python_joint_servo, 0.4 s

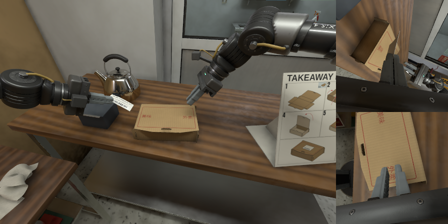R joints 116 18 -105 84 -51 38 -103, 577 -20 142, -4 54 -84, 100 8 0, 13. L joints 112 75 -97 130 -38 2 16, 513 261 163, 58 -65 -49, 35 -35 87, 0. Torso joints 673. Base. Head 7 39. Camera 135 11 442, 77 9 -63, 12 -99 0
right.servo_j([2.023, 0.322, -1.837, 1.460, -0.883, 0.663, -1.793])
right.gripper.move(0.013)
left.servo_j([1.958, 1.303, -1.689, 2.267, -0.659, 0.029, 0.282])
left.gripper.move(0.000)
torso.move(0.673)
base.move(0.000, 0.000, 0.000)
head.move(0.120, 0.687)

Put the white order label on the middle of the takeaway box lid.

right.servo_j([2.022, 0.323, -1.837, 1.461, -0.883, 0.663, -1.793])
left.servo_j([1.949, 0.965, -1.695, 2.345, -0.721, -0.330, 0.564])
